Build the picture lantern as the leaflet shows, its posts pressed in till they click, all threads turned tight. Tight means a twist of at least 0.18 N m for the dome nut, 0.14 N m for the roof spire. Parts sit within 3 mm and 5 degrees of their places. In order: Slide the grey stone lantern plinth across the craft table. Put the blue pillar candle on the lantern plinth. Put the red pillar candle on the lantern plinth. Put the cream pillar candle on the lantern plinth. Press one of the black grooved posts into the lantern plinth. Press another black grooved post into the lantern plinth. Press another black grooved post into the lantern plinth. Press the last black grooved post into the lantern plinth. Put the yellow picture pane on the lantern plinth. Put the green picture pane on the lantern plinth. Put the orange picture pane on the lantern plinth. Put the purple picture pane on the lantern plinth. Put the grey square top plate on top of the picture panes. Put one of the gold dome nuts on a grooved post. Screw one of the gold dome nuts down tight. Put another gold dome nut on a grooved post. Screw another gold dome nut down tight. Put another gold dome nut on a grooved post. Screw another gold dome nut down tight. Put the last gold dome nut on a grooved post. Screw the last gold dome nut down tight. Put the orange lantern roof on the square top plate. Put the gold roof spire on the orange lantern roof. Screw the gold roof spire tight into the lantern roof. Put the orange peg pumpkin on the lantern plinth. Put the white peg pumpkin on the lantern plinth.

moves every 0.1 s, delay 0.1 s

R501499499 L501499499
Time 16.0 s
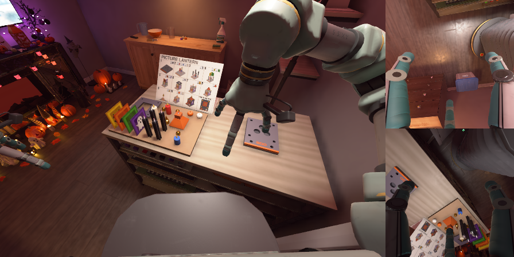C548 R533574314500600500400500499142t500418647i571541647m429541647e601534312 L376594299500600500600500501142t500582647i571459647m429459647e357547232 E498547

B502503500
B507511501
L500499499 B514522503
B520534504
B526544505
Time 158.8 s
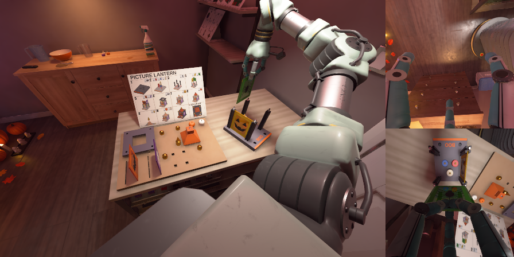C547 R570576401500600500401500484001t500492645i506502645m490505646e595536338 L360594205500600500578500563142t500582647i571459647m429459647e386547141 E460546

R500506499502501500500
R500512499504501501500
R500512499
hold
hold
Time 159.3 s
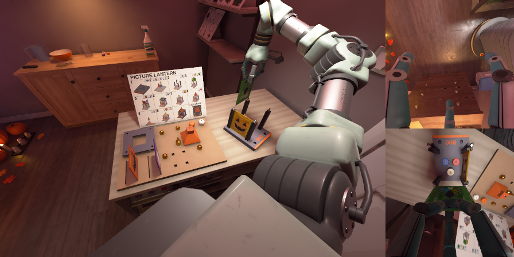C547 R570579401500600503401500485001t500492645i506502645m490505646e597538337 L360594205500600500578500563142t500582647i571459647m429459647e386547141 E460546

hold
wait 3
R501499498
R500499497
hold
hold
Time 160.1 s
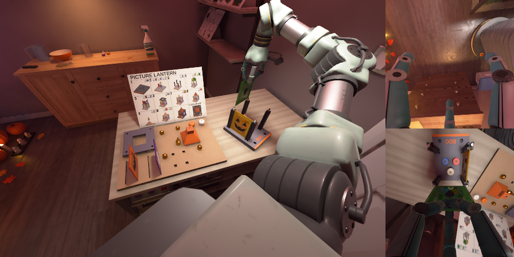C547 R570580401500600504401500485001t500492645i506502645m490505646e598539337 L360594205500600500577500563142t500582647i571459647m429459647e386547141 E460546

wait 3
R501499499
R501500499
R501503499
R501505499
R500506499m513492492
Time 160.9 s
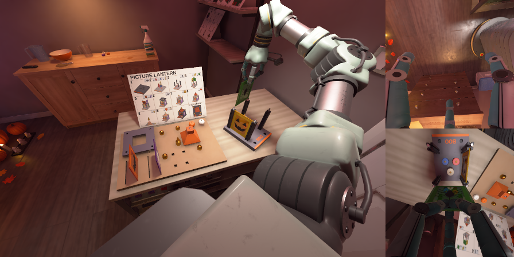C547 R570580401500600504401500485001t500492645i506502645m490505646e598540337 L360594205500600500577500563142t500582647i571459647m429459647e386547141 E460546

R500506499
R500506499
R501506498m513493492
R501506498
R501506498
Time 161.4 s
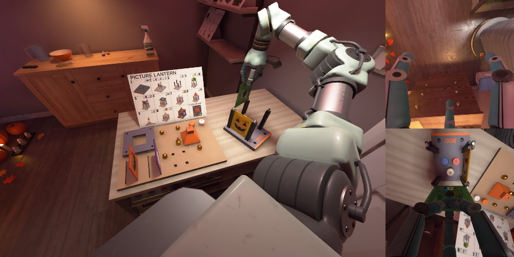C547 R570583401500600504401500485001t500492645i506502645m490505646e599541337 L360594205500600500577500563142t500582647i571459647m429459647e386547141 E460546

R500506499
R500506499
R500506499
R500505498
hold
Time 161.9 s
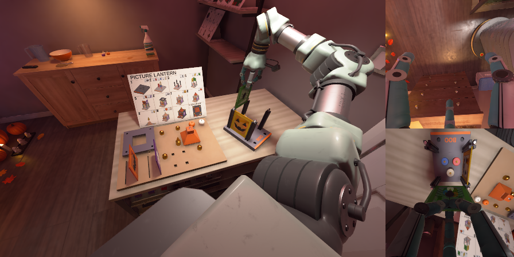C547 R570586401500600504401500485001t500492645i506502645m490505646e599543336 L360594205500600500577500563142t500582647i571459647m429459647e386547141 E460546

hold
R501499499
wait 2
R501511499
R501523499
R501537499
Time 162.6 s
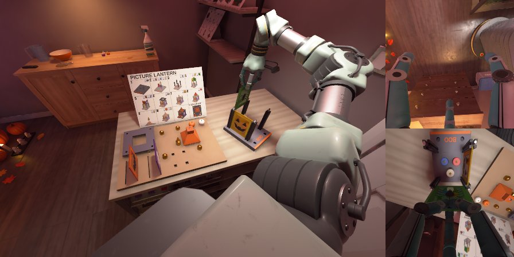C547 R570588401500600504401500485001t500492645i506502645m490505646e599543336 L360594205500600500577500563142t500582647i571459647m429459647e386547141 E460546

R500543499
R500546498
R500546498
R500543498
R501539498
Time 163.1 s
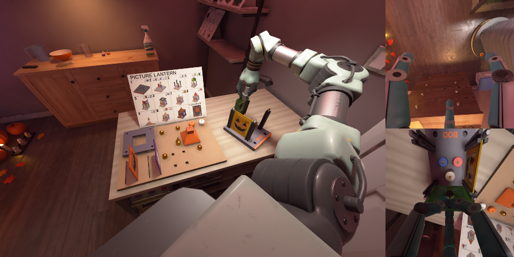C547 R570604401500600503401500485001t500492645i506502645m490505646e601549336 L360594205500600500577500563142t500582647i571459647m429459647e386547141 E460546

R501530499
R501521499
R500511499
R500505499
hold
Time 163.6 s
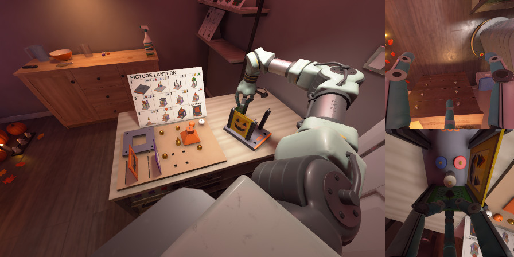C547 R570616401500600503401500485001t500492645i506502645m490505646e601551336 L360594205500600500577500563142t500582647i571459647m429459647e386547141 E460546

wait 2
Rt500506497i491496495m510495495
Rt500502499i497499498m504498498
Rt500499500i501500500m499500500
R501496499t500498500i502501500m498501500
R500486499t500497500i503502500m497501500
R498473498500499500500t500496500i504502500m497502500
R490457493500495500500t500492501i508505501m495504500
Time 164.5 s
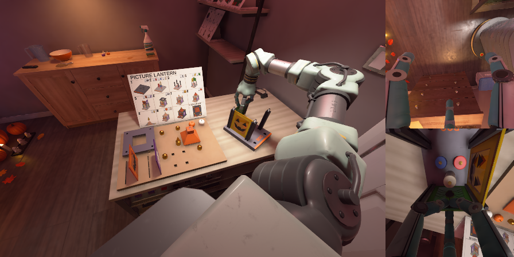C547 R570616401500600504401500485006t500489646i508503646m487506647e601551336 L360594205500600500577500563142t500582647i571459647m429459647e386548141 E460546

R479449486500490500500i507505501m497503500
R464454477500487499500
R451466470500485499500i503503500
R442482465500484499500
R438494462499484499500i501501500
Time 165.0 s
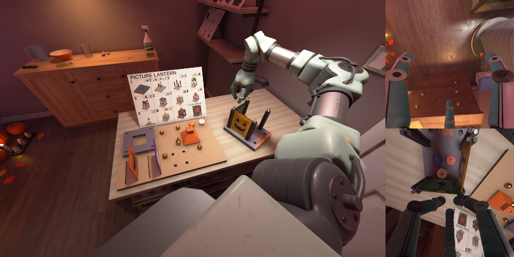C547 R561600396500600504404501473021t500482647i516508646m484509646e601548336 L360594205500600500577500563142t500582647i571459647m429459647e386548141 E460546

R437501461499484500500
R437503461499484500500
R437504460499484500500
R437504461499484500500
R436505460499484500500e465486520
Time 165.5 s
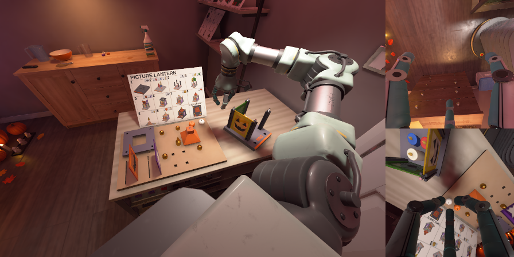C547 R537600382500600503412502453021t500481647i516509646m484509646e595545340 L360594205500600500577500563142t500582647i571459647m429459647e386548141 E460546

R437505461499484500500e459485521
R437505461500483501500e457485520
R437505461499483501500
R437505461499484501500
R437505461499484500500
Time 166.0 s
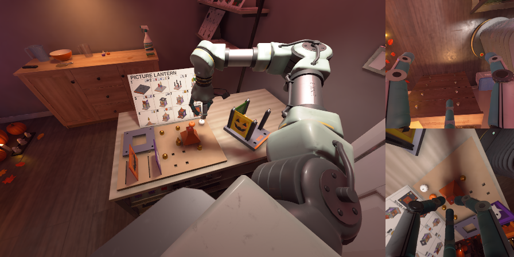C547 R512602368500600503424502435021t500481647i516509646m484509646e580539348 L360594205500600500577500563142t500582647i571459647m429459647e386547141 E460546

R437505461499484500500
R437505461499484500500
R437505461499484500500
R437505461499484500500
R437505461499484501500e429497503
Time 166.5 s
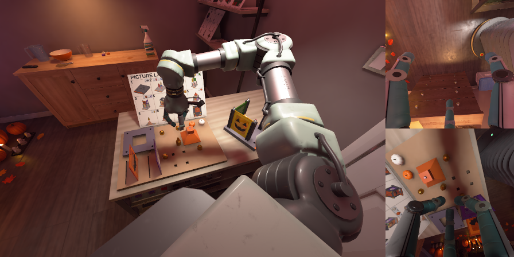C547 R487605353500600502440502420021t500481647i516509646m484509646e556537355 L360594205500600500577500563142t500582647i571459647m429459647e386547141 E460546

R437505461499484501500
R437505462499484501500
R437505462500484500500
R438507462499484500500
R440509463499484500500
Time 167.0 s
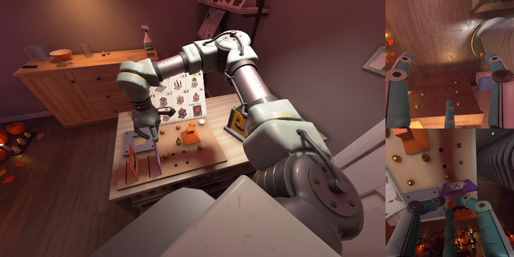C547 R461607339500600501458501409021t500481647i516509646m484509646e529536356 L360594205500600500577500563142t500582647i571459647m429459647e387547141 E460546

R451513469499486501500
R465516478500490501500
R481513487500494501500
hold
hold
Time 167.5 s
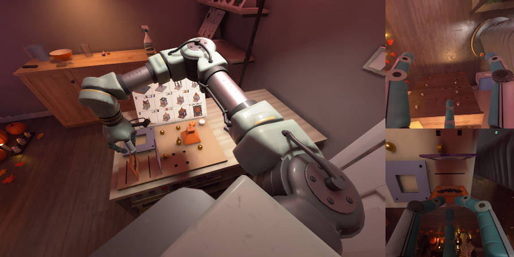C547 R443612329501600500474500403021t500481647i516509646m484509646e509539351 L360594205501600500577500563142t500582647i571459647m429459647e387547141 E460546

hold
hold
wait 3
R502499501
hold
hold
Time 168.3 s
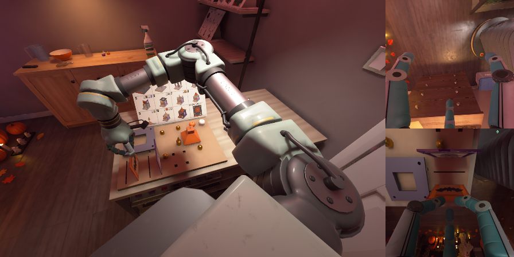C547 R442613328500600500475500403021t500481647i516509646m484509646e508540351 L360594205500600500577500563142t500582647i571459647m429459647e387547141 E460546

hold
R502499500
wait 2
R502510500
R501520500t500504500i497498500m503498500
R501526500t500505500i496498500m504498500
R501523500t500505500m504498500
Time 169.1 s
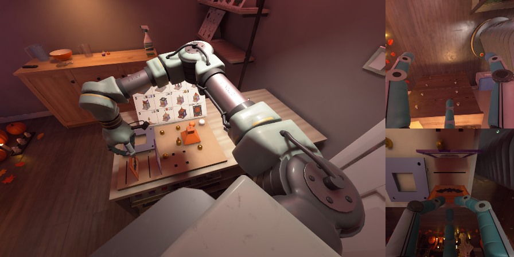C547 R442615328500600500475500403021t500482647i516509646m484509646e508542351 L360594205500600500577500563142t500582647i571459647m429459647e387547141 E460546

R501515500t500505500i496498500m504498500
Rt500505500i496498500m504498500
Rt500505500i496498500m504497500
Rt500505500i496498500m504497500
Rt500505500i496498500m500500499
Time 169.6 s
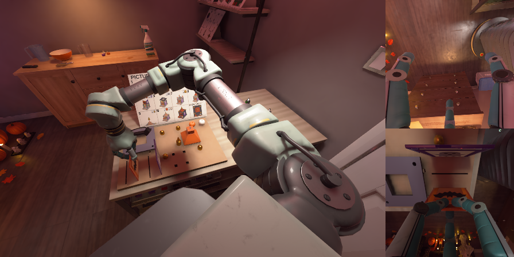C547 R442622328500600500475500403007t500490647i510506647m489506647e507546351 L360594205500600500577500563142t500582647i571459647m429459647e387547141 E460546

Rt500506499i495497500m500500499
Rt500503498i497499498m505497497
Rt500506496i493496495m511494495
Rt500509494i489493492m516491492
Rt500511494i488493492m516490491
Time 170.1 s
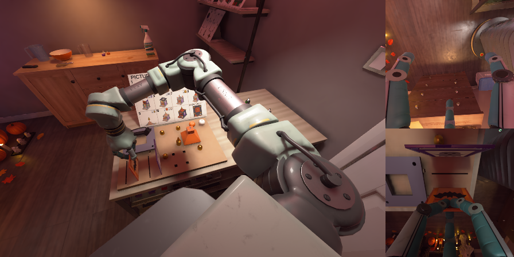C547 R442622328500600500475500403003t500493647i507504646m489506647e507546351 L360594205500600500577500563142t500582647i571459647m429459647e387547141 E460546

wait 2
R502486500
R502472500
R502452500500504501500
R503438500500508500500
R509430502500512500500
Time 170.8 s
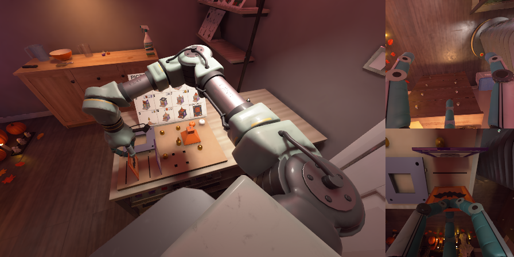C547 R442616328500600500474500403001t500493646i507503645m490506647e508542351 L360594205501600500577500563142t500582647i571459647m429459647e387547141 E460546

R517428504500513500500
R530435510500514500500
R543444514500514500500
R555458519500514500500
R564470521500514500500
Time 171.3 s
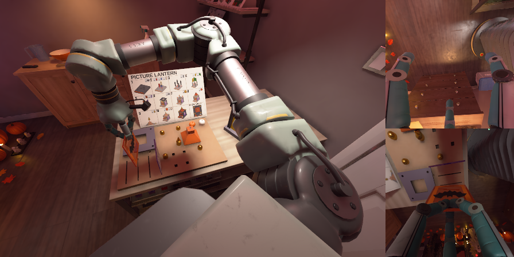C547 R449590331500600501458500409001t500493646i507503645m490506647e517527351 L360594205501600500577500563142t500582647i571459647m429459647e387547141 E460546

R569481523500514500500
R571487524500514499500e571496505
R572491524500514499500e572500502
R572492524499514499500e572503498
R572493524499514500500e573507494
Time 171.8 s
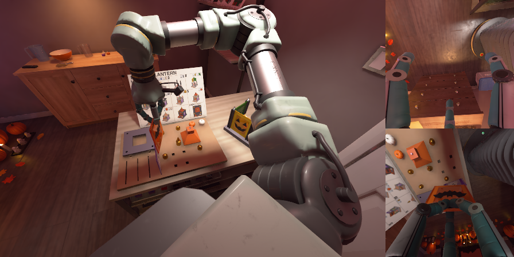C547 R474582339500600501442500418001t500493646i507503645m490506647e544523353 L360594205501600500578500563142t500582647i571459647m429459647e387547141 E460546

R572493524500514500500
R572493524500514500500
R573493523500513499500
R572493524500514499500
R572493523500514499500
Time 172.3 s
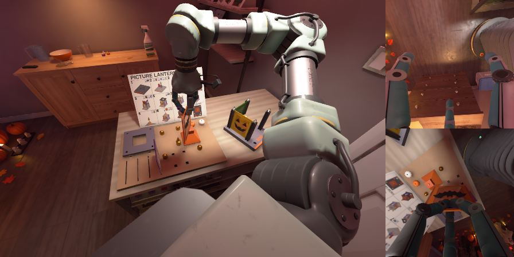C547 R502580348499600500428500431001t500493646i507503645m490506647e572527348 L360594205500600500577500563142t500582647i571459647m429459647e386547141 E460546

R572493524500514499500
R568493523500513499500
R550495516500510499500
R529497509
hold
